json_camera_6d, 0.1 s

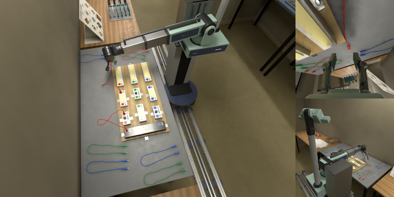R -303 -304 1355, -11 7 99, -98 -17 -10, 49. Base. Camera 1096, 0 -52 -86
{"arm": {"position": [-0.303, -0.304, 1.355], "rotation": [-0.160, 0.983, -0.089, -0.981, -0.169, -0.099], "gripper": 0.049}, "base": [0.000, 0.000, 0.000]}

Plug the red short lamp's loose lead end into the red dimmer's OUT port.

{"arm": {"position": [-0.322, -0.327, 1.383], "rotation": [-0.030, 0.995, 0.096, -0.996, -0.022, -0.083], "gripper": 0.049}, "base": [0.000, 0.000, 0.000]}
